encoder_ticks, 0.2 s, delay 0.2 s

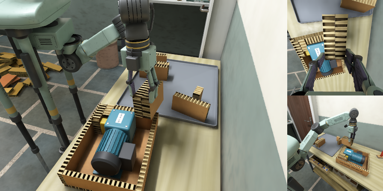R joints 5 122 76 70 66 107 -151, 605 -404 1121, 8 -8 -99, 92 -37 10, 58. Torso joints 597. Base. Camera 630 -869 1490, -4 77 -63, 100 4 0
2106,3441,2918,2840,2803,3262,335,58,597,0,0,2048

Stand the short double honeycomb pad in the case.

2335,3431,3038,2574,2821,3334,276,53,597,0,0,2048
